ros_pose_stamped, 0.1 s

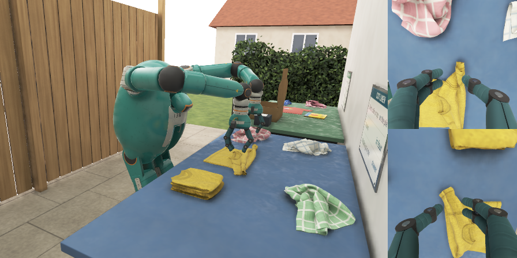R 506 -156 937, 1 0 -100, -100 0 -1, 36, tips 0 -27 145, 12 26 147, -12 26 147. L 478 196 933, 1 2 -100, 100 -2 1, 35, tips 0 27 145, 12 -26 146, -12 -26 147. Base. Camera 794 -1176 1290, -42 87 -26, 89 45 4
right_pose: {position: {x: 0.5060, y: -0.1561, z: 0.9374}, orientation: {x: -0.706, y: 0.708, z: -0.001, w: 0.003}}
right_gripper: {position: 0.0360}
right_thumb: {thumb_x: 0.0000, thumb_y: -0.0270, thumb_z: 0.1455}
right_index: {index_x: 0.0115, index_y: 0.0260, index_z: 0.1467}
right_middle: {middle_x: -0.0115, middle_y: 0.0261, middle_z: 0.1467}
left_pose: {position: {x: 0.4781, y: 0.1963, z: 0.9332}, orientation: {x: -0.713, y: -0.701, z: -0.010, w: 0.004}}
left_gripper: {position: 0.0355}
left_thumb: {thumb_x: 0.0000, thumb_y: 0.0267, thumb_z: 0.1453}
left_index: {index_x: 0.0115, index_y: -0.0259, index_z: 0.1464}
left_middle: {middle_x: -0.0115, middle_y: -0.0259, middle_z: 0.1466}
base: {forward: 0.0000, left: 0.0000, turn_left: 0.000}

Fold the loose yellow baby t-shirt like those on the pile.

right_pose: {position: {x: 0.4870, y: -0.1471, z: 0.9324}, orientation: {x: -0.706, y: 0.708, z: -0.001, w: 0.003}}
right_gripper: {position: 0.0356}
right_thumb: {thumb_x: 0.0000, thumb_y: -0.0268, thumb_z: 0.1454}
right_index: {index_x: 0.0115, index_y: 0.0259, index_z: 0.1468}
right_middle: {middle_x: -0.0115, middle_y: 0.0258, middle_z: 0.1466}
left_pose: {position: {x: 0.4671, y: 0.1863, z: 0.9292}, orientation: {x: -0.719, y: -0.695, z: -0.010, w: 0.004}}
left_gripper: {position: 0.0358}
left_thumb: {thumb_x: 0.0000, thumb_y: 0.0269, thumb_z: 0.1453}
left_index: {index_x: 0.0115, index_y: -0.0257, index_z: 0.1465}
left_middle: {middle_x: -0.0115, middle_y: -0.0259, middle_z: 0.1467}
base: {forward: 0.0000, left: -0.0001, turn_left: 0.000}
